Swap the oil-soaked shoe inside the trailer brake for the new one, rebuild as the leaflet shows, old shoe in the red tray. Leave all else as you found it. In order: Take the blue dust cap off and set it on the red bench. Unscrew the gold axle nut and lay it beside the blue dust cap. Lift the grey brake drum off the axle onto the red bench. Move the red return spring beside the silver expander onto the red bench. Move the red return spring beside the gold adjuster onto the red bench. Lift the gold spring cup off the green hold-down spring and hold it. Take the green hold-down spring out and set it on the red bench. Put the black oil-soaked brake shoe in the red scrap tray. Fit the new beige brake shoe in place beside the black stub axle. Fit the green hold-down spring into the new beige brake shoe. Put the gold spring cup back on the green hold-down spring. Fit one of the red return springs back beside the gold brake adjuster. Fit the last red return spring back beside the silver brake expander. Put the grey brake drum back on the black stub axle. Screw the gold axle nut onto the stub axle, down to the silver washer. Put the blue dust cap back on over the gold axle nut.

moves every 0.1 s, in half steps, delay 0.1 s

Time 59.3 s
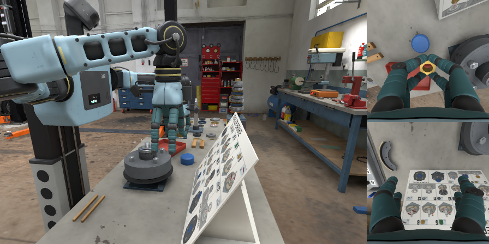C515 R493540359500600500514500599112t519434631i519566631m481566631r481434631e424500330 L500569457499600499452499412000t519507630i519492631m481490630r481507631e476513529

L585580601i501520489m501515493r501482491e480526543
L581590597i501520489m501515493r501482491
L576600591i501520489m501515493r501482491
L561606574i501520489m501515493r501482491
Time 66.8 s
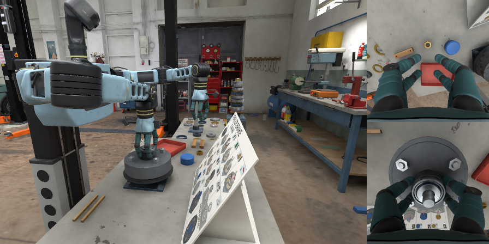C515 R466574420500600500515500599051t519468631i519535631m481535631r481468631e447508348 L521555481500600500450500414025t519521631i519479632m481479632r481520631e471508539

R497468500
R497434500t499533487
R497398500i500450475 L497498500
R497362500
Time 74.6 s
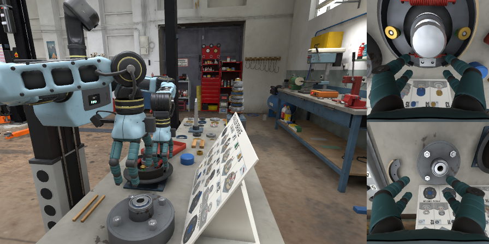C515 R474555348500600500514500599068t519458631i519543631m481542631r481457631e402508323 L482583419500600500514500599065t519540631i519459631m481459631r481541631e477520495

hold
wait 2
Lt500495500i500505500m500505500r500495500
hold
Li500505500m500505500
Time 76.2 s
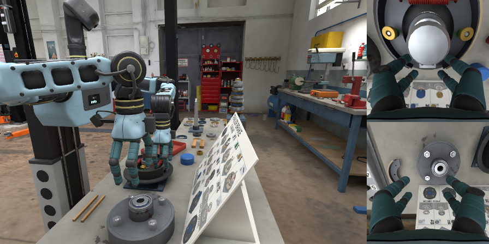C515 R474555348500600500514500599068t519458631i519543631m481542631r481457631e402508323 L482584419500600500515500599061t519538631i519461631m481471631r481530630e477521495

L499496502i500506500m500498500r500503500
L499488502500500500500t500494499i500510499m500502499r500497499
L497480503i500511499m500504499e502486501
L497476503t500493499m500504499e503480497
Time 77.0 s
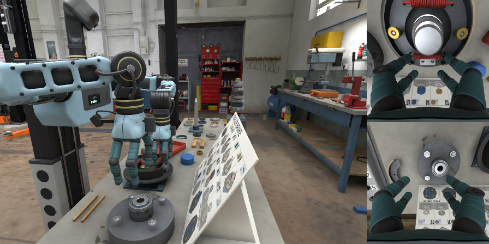C515 R474555348500600500514500599068t519458631i519543631m481542631r481457631e402508323 L482580419500600500515500599061t519538631i519461631m481472630r481528630e477518495

Lt500495500m500498501r500503501
Li500508500
Lm500498501
L497480503
L499450504t500494499i500510499m500502499r500498499
L505422519
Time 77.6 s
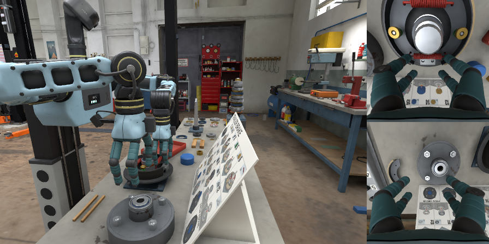C515 R474555348500600500514500599068t519458631i519543631m481542631r481457631e402508323 L482580419500600500515500599060t519538631i519461631m481470631r481531631e478518495

L516404544t500493500i500511499
L526412576t500494500m500501500
L539434604i500510499r500501500
L548464625t500495500i500509499m500499501e501482615
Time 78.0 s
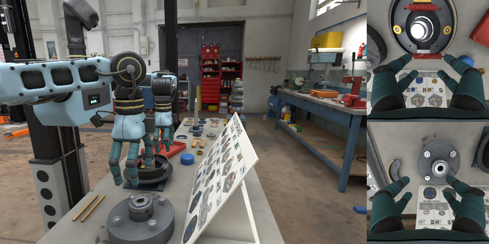C515 R473555348500600500514500599068t519458631i519543631m481542631r481457631e402508323 L484567423500600500515500599060t519538631i519461631m481472630r481529630e479513500

L552486636r500502500e493492619
L552502638i500508499m500498500e485498619
L552510638502500501500i500509499m500499500e477502616
L551516640t500493499i500510499m500501499r500499500
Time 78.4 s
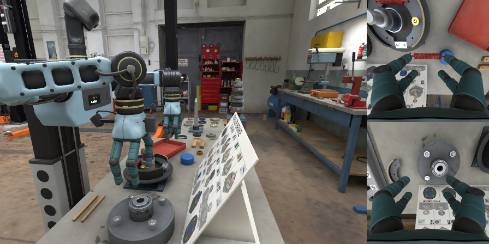C515 R474555348500600500514500599068t519458631i519543631m481542631r481457631e402508323 L492563442501600499515501599060t519538631i519462631m481471631r481530630e478511518

L552520641i500511499m500502500r500498500
L552522641
L552526638
L552528638
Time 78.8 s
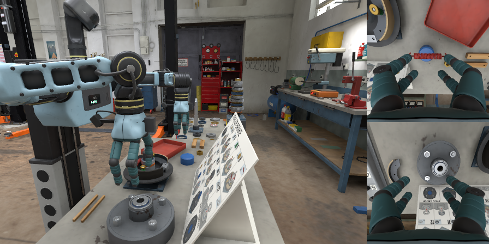C515 R474555348500600500514500599068t519458631i519543631m481542631r481457631e402508323 L500566464500600499515501599060t519538631i519461631m481472630r481529630e473512536

L550530637t500494500i500509499m500499500r500501500
L550532637t500495500i500508499m500498500r500502500e453504567
L549534636t500496500i500507499m500496500r500503500e456502557
L550536634i500506500r500503501
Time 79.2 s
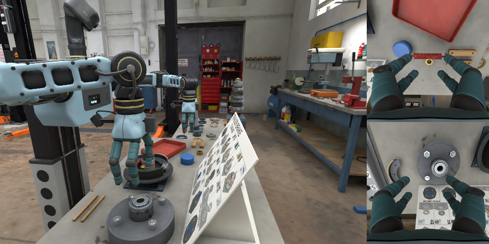C515 R474555348500600500514500599068t519458631i519543631m481542631r481457631e402508323 L508570485500600499515501599060t519538631i519461631m481472630r481529630e466514549

L550542632t500494499i500509499m500499500r500500501
L546554621i500510499m500503500r500498500
L539572604t500493500i500511499
L526578576r500497499
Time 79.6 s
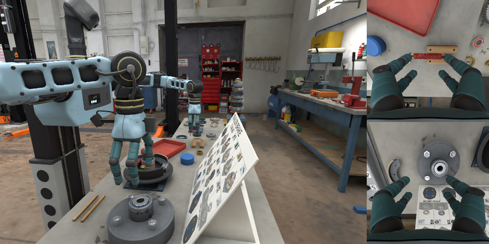C515 R474555348500600500514500599068t519458631i519543631m481542631r481457631e402508323 L516577505500600499515501599061t519538631i519461631m481470630r481531631e459515556

L514572545
L505554519t500494499i500510499m500499500r500500501
R497498500 L501530506t500495499i500509499r500502500
Li500508499m500497500r500503500
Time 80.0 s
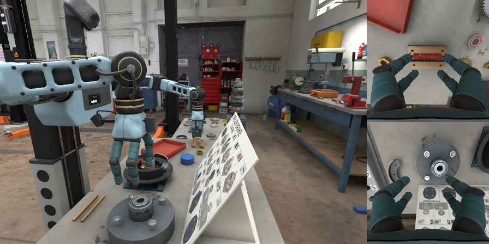C515 R474555348500600500514500599068t519458631i519543631m481542631r481457631e402508323 L520588515499600500515500599060t519538631i519461631m481472630r481528630e458518557

Lt500496500i500507500m500497500r500503500
Lm500498500
L497500500t500494500i500510499m500501500r500499500
Lt500493500i500511499m500503500r500497500
hold
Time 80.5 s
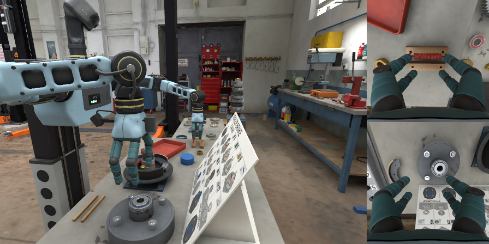C515 R474555348500600500514500599068t519458631i519543631m481542631r481457631e402508323 L520590515500600500515500599060t519538631i519461631m481470630r481531630e458519557

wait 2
Lt500494499i500510499m500499500r500501500
Lt500495499i500509499
L498498499i500508499m500497500r500503500
Lt500496500i500507499
hold
Lt500494500i500510499m500501500r500499500
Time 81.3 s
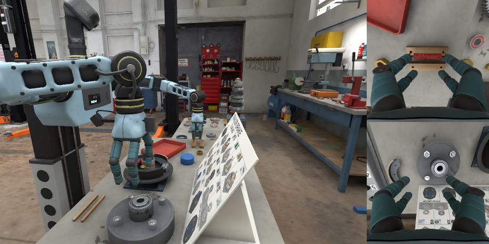C515 R474555348500600500514500599068t519458631i519543631m481542631r481457631e402508323 L520590514500600500515500599061t519538631i519462631m481470630r481531630e458519557

Lt500493500i500510499m500503500r500497500
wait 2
L500508500497502500500
L501516498494504501500t500494499m500499500r500501500
L501522498t500495499i500508499m500498500r500502500
L500524500i500507499m500497500r500503500
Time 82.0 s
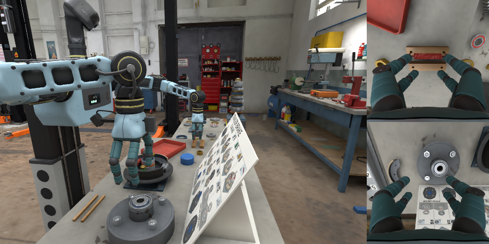C515 R474555348500600500514500599068t519458631i519543631m481542631r481457631e402508323 L520591514500600499515501599060t519538631i519462631m481472630r481529631e458519556

L500524500t500496500i500506500m500497500r500503500
L497522500i500507500
L497516500t500494500i500510500m500501500r500499500
Li500511499m500503500r500497500
